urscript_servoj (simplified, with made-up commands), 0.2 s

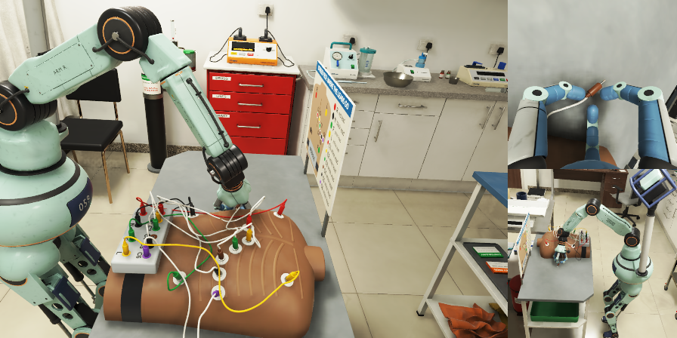R joints 13 48 94 49 44 -69, 541 -3 17, 12 49 -86, 94 21 25, 25, tips 0 -20 132, 18 11 133, -18 10 133. Torso joints 303. Base. Camera 538 -828 631, 5 86 -50, 100 -2 6
servoj([0.2319, 0.8304, 1.6405, 0.8502, 0.7706, -1.1987])
rq_move(210)
set_thumb([0.000, -0.020, 0.132])
set_index([0.018, 0.011, 0.133])
set_middle([-0.018, 0.010, 0.133])
set_torso([0.303])
set_base([0.000, 0.000, 0.0000])

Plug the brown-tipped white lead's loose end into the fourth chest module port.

servoj([0.2279, 0.8529, 1.6260, 0.8518, 0.7683, -1.2099])
set_middle([-0.017, 0.010, 0.133])
set_base([0.000, 0.000, 0.0005])
